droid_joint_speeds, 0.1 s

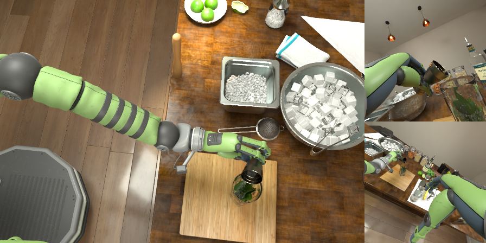R joints -20 7 5 95 -38 54 34, 589 -169 1339, 0 0 -100, 100 0 0, 118, tips 15 -28 141, 23 110 144, 6 110 144. L joints -17 67 -21 63 8 -40 3, 999 111 1109, 84 -14 -53, -54 -11 -83, 22, tips 14 -23 148, 22 -55 145, 6 -64 145. Torso joints 541. Camera 829 -152 2035, -4 35 -93, 99 10 0

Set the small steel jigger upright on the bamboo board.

[0.00, 0.00, 0.00, 0.00, 0.00, 0.00, 0.00, 0.00, 0.000, 0.000, 0.000, 0.000, 0.000, 0.000, 0.000, 0.000, 0.000, 0.16, -0.04, 0.29, -0.02, 0.02, 0.15, 0.44, 0.95, 0.000, 0.000, 0.000, 0.000, 0.000, 0.000, 0.000, 0.000, 0.000, 0.000]
